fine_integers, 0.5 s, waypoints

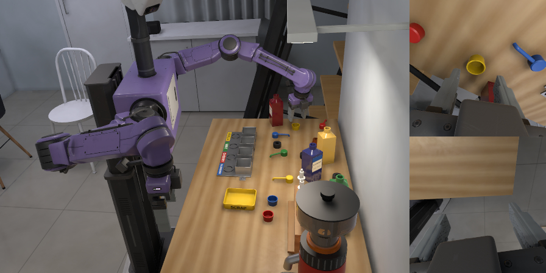R 186 -594 294, 0 0 -100, 0 -100 0, 94. L 631 246 73, -8 24 -97, -95 -31 0, 54. Base. Camera 370 -1279 905, -9 86 -51, 99 5 -10
18632,-59444,29409,31402,7,18,9400,63137,24579,7337,-24106,17553,3086,5400,0,0,0

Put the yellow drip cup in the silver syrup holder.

18600,-59496,29383,31405,7,21,9400,63154,25556,4988,-23527,18045,3113,5400,17,0,-2
